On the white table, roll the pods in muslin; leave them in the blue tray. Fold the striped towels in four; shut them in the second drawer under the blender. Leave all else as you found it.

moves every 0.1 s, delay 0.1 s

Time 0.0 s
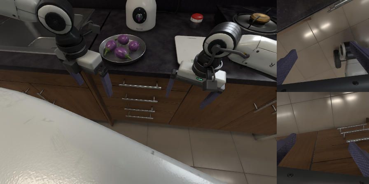C555 R547604313500600500409500540128e603537263 L457594322500600500592500460128e392496299 E524555

hold
E493498
E475494
E448487
E419479
E391472
E368466
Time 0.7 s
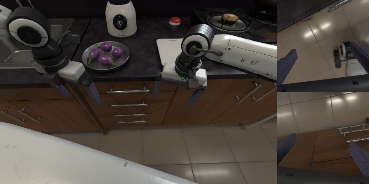C552 R531605320500600500403500522128e596538282 L441595311500600500597500478128e381497277 E513552

E351462
E341459
E338459
E343460
E356463
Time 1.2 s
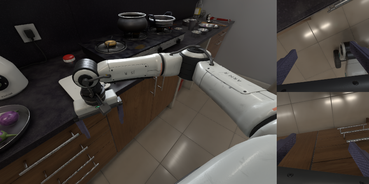C540 R458609313500600500416500445128e531542333 L402599242500600500583500555128e386501175 E467541

E375468
E399475
E429482
E460490
hold
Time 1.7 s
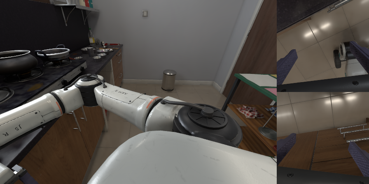C530 R416613268500600500468500405128e460546329 L416603177500600500532500595128e444504115 E429531

hold
hold
hold
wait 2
E502500
E517499
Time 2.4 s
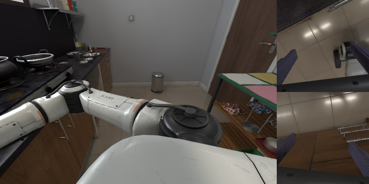C530 R414613263500600500474500403128e454546326 L419603172500600500526500597128e451505112 E425530

E543497
E575495
E606493
E630491
E645490
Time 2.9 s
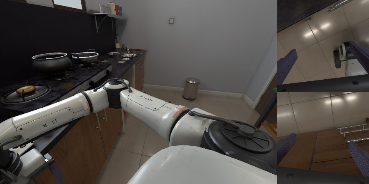C528 R431613290500600500442500418128e491546335 L405603203500600500557500582128e414505135 E445529

E649490
E644490
E628491
E602493
E569496
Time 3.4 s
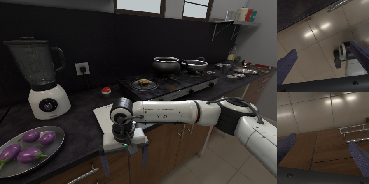C525 R494615320500600500402500482128e568548311 L414605277500600500598500518128e373506221 E490526

hold
hold
hold
hold
hold
hold
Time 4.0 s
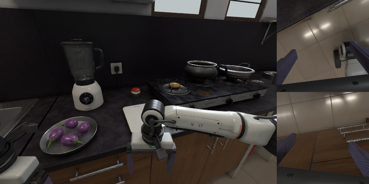C525 R510615320500600500400500500128e582548297 L425605291500600500600500500128e374506244 E500525

hold
E506500
E524501
E551503
E583505
E612507
E634509
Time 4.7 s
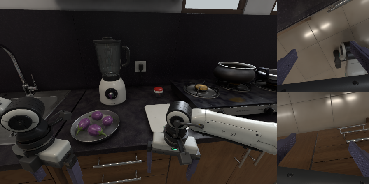C525 R533614314500600500403500524128e597547275 L442605308500600500597500476128e382506274 E514526

E647510
E651510
E644509
E628508
E603506
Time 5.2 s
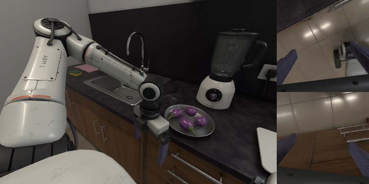C528 R585613265500600500449500586128e601546192 L517603325500600500551500414128e451505345 E560529

E572504
hold
hold
hold
hold
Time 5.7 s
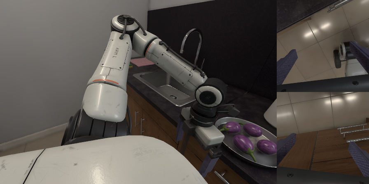C529 R592613237500600500479500598128e585546162 L546603315500600500521500402128e489505354 E578530

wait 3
R500499500 L500499500
R500494500e500494500 L500494500e500494500
R500487500e500487500 L500487500e500487500
R500481500e500481500 L500481500e500481500
R500477500e500478500 L500477500e499479500
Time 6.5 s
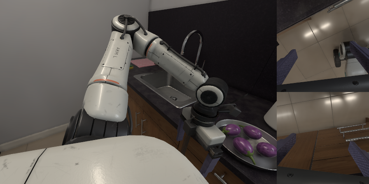C529 R592613237500600500479500598128e585547162 L546603315500600500521500402128e490506354 E578530

R500475500e500477500 L500475500e498478500
R500477500e500478500 L500476500e499479500
R500478500e500479500 L500478500e500479500
R500480500e500480500 L500480500e501479500
R500479500e500479500 L500479500e500479500
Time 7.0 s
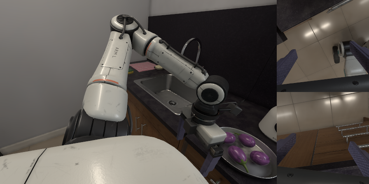C529 R592611237500600500479500598128e585546162 L546601315500600500521500402128e489506354 E578530

R500479500e500479500 L500480500e500479500
R500480500e500480500 L500481500e501479500
R500482500e500480500 L500482500e501479500
R500485500e500482500 L500485500e502481500
R500491500e500488500 L500491500e502486500
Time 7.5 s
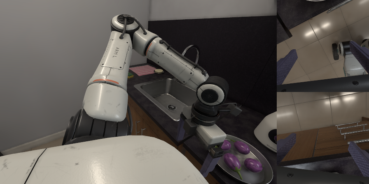C529 R592612237500600500479500598128e585546162 L546602315500600500521500402128e489505354 E578530

hold
R500500500
hold
hold
hold
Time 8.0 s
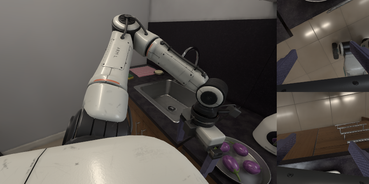C529 R592613237500600500479500598128e585546162 L546603315500600500521500402128e490504354 E578530

B500500501
B500500504
B500500509
B500500514
B500500519
B500500524
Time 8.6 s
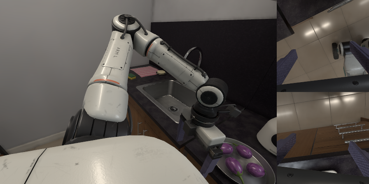C529 R592613237500600500479500598128e585546162 L546603315500600500521500402128e490504354 E578530

L499500501 B500500528
R500500501 B500500533
B500500538
B500500542
B500500546
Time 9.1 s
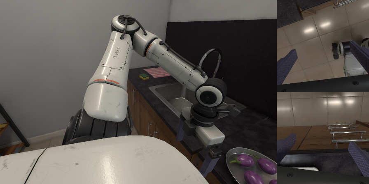C529 R592613237500600500479500598128e585546162 L546603315500600500521500402128e489505354 E578530

B500500550
B500500554
B500500558
B500500561
B500500564
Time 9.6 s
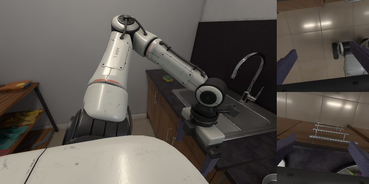C529 R592613237500600500479500598128e585546162 L546603315500600500521500402128e489505354 E578530

B500500567
B500500571
R500500501 B500500573
B500500575
B500500577
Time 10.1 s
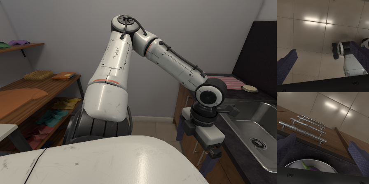C529 R592613237500600500479500598128e585546162 L546603315500600500521500402128e489505354 E578530

L499499500 B500500579
B500500581
B500500582
B500500583
B500500583
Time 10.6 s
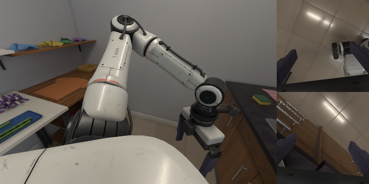C529 R592613237500600500479500598128e585546162 L546603315500600500521500402128e489505354 E578530

B500500584
B500500584
B500500584
B500500583
B500500582
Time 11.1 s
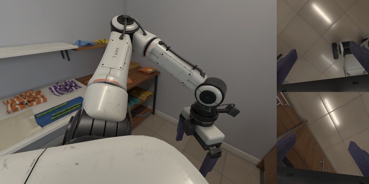C529 R592613237500600500479500598128e585546162 L546603315501600500521500402128e489505354 E578530

B500500581
B500500580
B500500579
B500500577
B500500574
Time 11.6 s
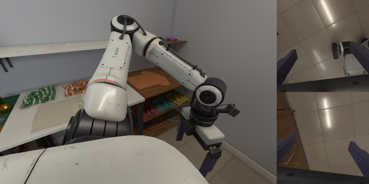C529 R592613237500600500479500598128e585546162 L546603315501600500521500402128e489505354 E578530

B500500571
B500500569
B500500566
B500500563
B500500559
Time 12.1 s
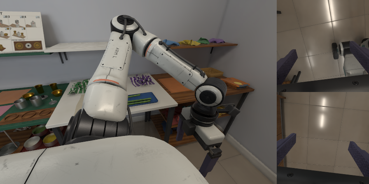C529 R592613237500600500479500598128e585546162 L546603315501600500521500402128e489505354 E578530

B500500556
B500500552
B500500548
R500500499 L501500500 B500500544
B500500540
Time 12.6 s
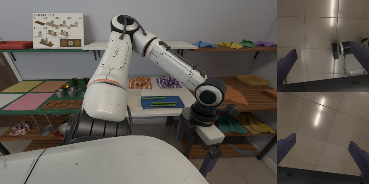C529 R592613237500600500479500598128e585546162 L546603315500600500521500402128e489505354 E578530

B500500536
B500500531
B500500526
B500500521
B500500516
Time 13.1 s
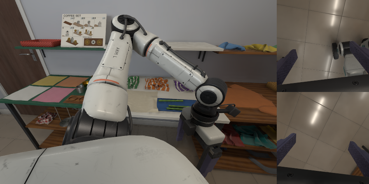C529 R592613237500600500479500598128e585546162 L546603315500600500521500402128e489505354 E578530

R500500499 L501500499 B500500512
B500500507
L500500500
hold
hold
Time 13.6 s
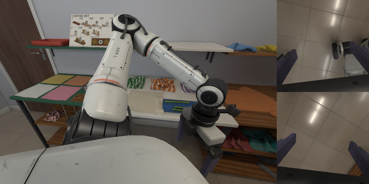C529 R592613237500600500479500598128e585546162 L546603315500600500521500402128e490504354 E578530

hold
B500500503
B500500509
B500500517
B500500525
R500500501 B500500533
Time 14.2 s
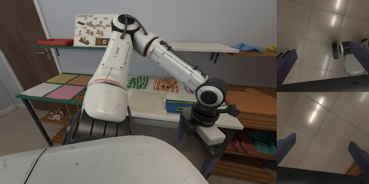C529 R592613237500600500479500598128e584546161 L546603315500600500521500402128e491504354 E578530

B500500540
L499500501 B500500547
B500500553
B500500559
B500500564
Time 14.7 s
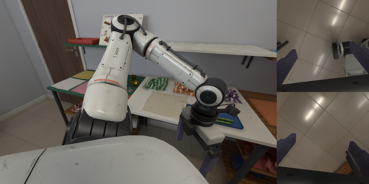C529 R592613237500600500479500598128e583546160 L546603315500600500521500402128e492505354 E578530

R500500501 B500500568
B500500572
B500500576
B500500578
B500500579
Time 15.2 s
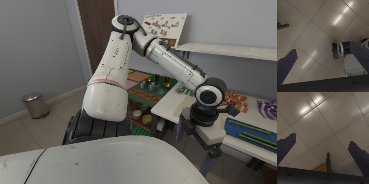C529 R592613237500600500479500598128e583546159 L546603315500600500521500402128e493505354 E578530

B500500580
B500500580
B500500580
B500500578
B500500575
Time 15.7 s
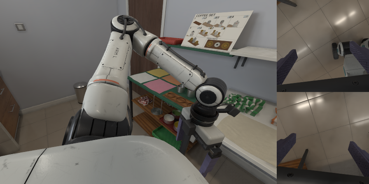C529 R592613237500600500479500598128e583546159 L546603315501600500521500402128e493505354 E578530

B500500572
B500500568
B500500564
B500500558
B500500552
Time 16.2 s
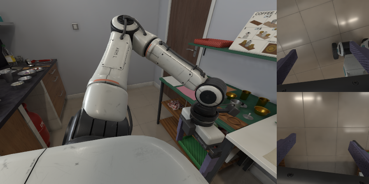C529 R592613237500600500479500598128e583546160 L546603315501600500521500402128e492505354 E578530

B500500546
R500500499 B500500539
B500500532
B500500525
B500500517
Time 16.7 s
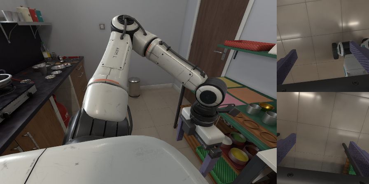C529 R592613237500600500479500598128e584546161 L546603315500600500521500402128e490505354 E578530

R500500499 L501500499 B500500508
hold
hold
hold
hold
E493501
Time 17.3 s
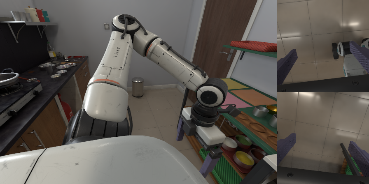C529 R592613237500600500479500598128e585546162 L546603315500600500521500402128e490504354 E578530

E474502
E446504
E414506
E386507
E364509
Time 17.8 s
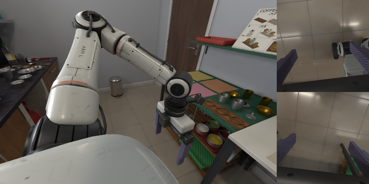C531 R587612260500600500455500589128e599545186 L522602324500600500545500411128e458504347 E563531

E352509
E349510
E357509
E374508
E400506
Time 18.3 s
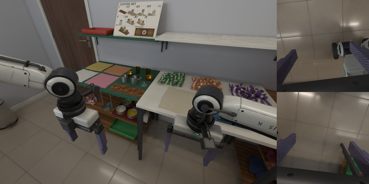C533 R538611313500600500405500530128e599544270 L447601312500600500595500470128e385503282 E517534

E432504
hold
hold
hold
hold
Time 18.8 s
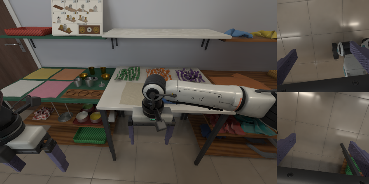C534 R511611321500600500400500500128e582544298 L425601293500600500600500500128e375502246 E500535

hold
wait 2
R517498493
R533496487
R539495485
R539495485
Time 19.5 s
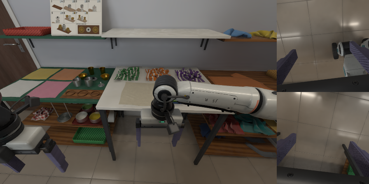C534 R520610317500600500400500500128e590544295 L425601292500600500600500500128e374503246 E500535

R538495485
R538496485
R538496485
R538495485
R539495485
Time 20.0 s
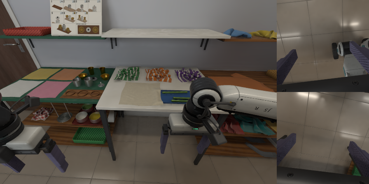C534 R542607309499600501400499500128e610542283 L425601292500600500600500500128e374503245 E500535

R539496485
R538496485
R538495485
R538495485
R538496485
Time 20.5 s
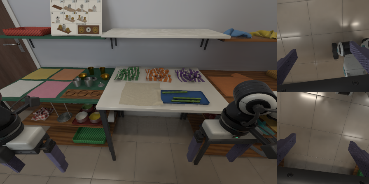C534 R563604300500600500400500500128e627541264 L425601292500600500600500500128e374502245 E500535

R538496485
R536496486
R522497491
hold
hold
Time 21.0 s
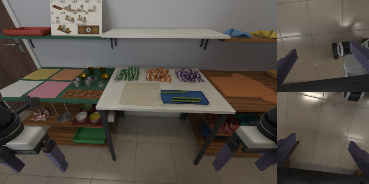C534 R580603294499600500400499500128e635540243 L425601292500600500600500500128e374503246 E500535

hold
B500500499
B503500494
B509500483
B517500470
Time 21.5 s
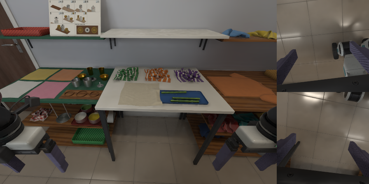C534 R579602294500600500400500500128e635540244 L425601293500600501600500500128e374503245 E500535

R501501501 B523499459
R501501500 L501500501 B528498449
L501500501 B532498441
L501500501 B536498434
B538498429
